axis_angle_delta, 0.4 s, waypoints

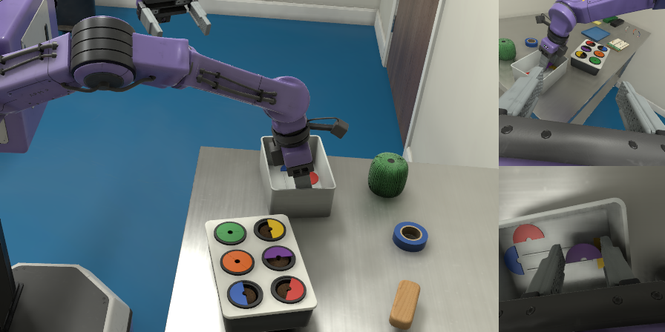R 655 -190 42, 26 2 -97, 9 -100 0, 47. L 408 27 256, 46 -85 -25, -87 -49 5, 94. Camera 496 -1205 869, 4 79 -61, 100 -1 5

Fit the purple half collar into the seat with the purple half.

right position: 0.2 -1.0 0.0; rotation: -0.95 -0.30 -0.09 0.1; gripper: 4.6
left position: 0.0 0.0 0.0
